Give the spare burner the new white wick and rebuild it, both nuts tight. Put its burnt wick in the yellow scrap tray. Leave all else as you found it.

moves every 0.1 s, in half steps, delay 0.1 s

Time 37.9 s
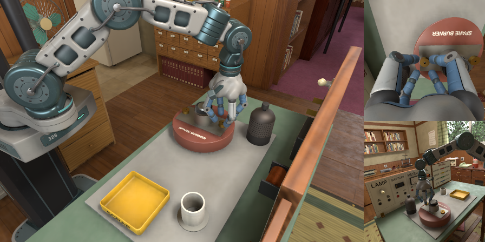C538 R531616401499600501483499599040t500470658i529500658m500529658r471500658e465526387

hold
hold
hold
R498514501498498501500
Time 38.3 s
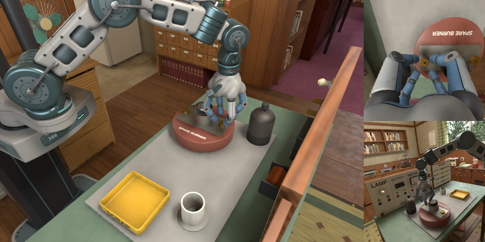C538 R530616401500600500483500599040t500470658i529500658m500530658r471500657e464525387

R498526501t500504500i497500500m500496500r503500500
R498530501t500504498i495500498m500494498r504500498
R497526499t500503500i497500500m500497500r503500500
R499516498t500504499i495500498m500495498r505500499
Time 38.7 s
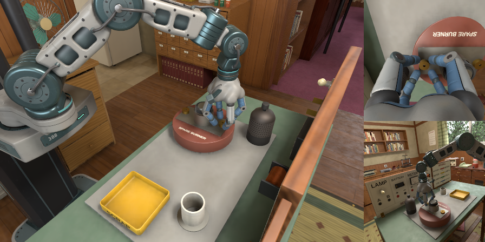C538 R530621401500600499482500598033t500474657i526500657m500526657r473500656e465527388

Rt500500501i500500501m500501501r500500501
hold
Rt500504500i497500501m500497501r503500501
Rt500505500
Rt500505500i495500500m500495500r504500500
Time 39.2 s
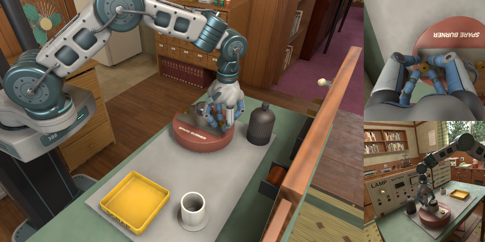C538 R530622401500600500482500598030t500475658i525500658m500525658r475500657e466528388

Rt500499500i495500500m500499500r501500500
Rt500502499i498500499m500497499r502500499
Rt500506497i493500496m500491496r509500496
Rt500510496i488500494m500485493r515500494
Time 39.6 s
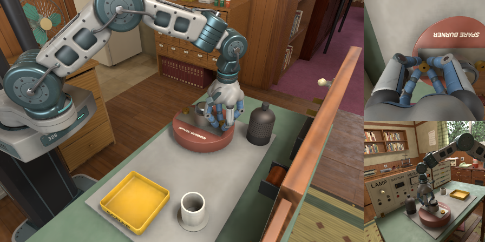C538 R530622401500600500482500598025t500478657i521500658m500523658r477500658e466527388

Rt500510495i486500493m500484492r515500493
Rt500509496
R500494500r515500493
R500488500t500509496i486500493m500484492
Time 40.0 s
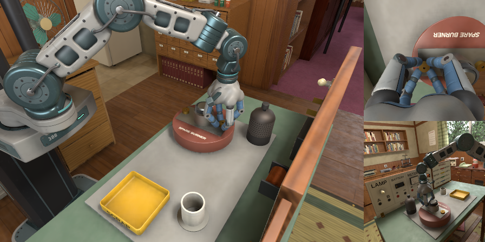C538 R530622401500600500482500598022t500480657i520500657m500521657r478500657e466528388

R500484500
R500486500r516500492
R500492500m500483492
Rt500510496i485500493
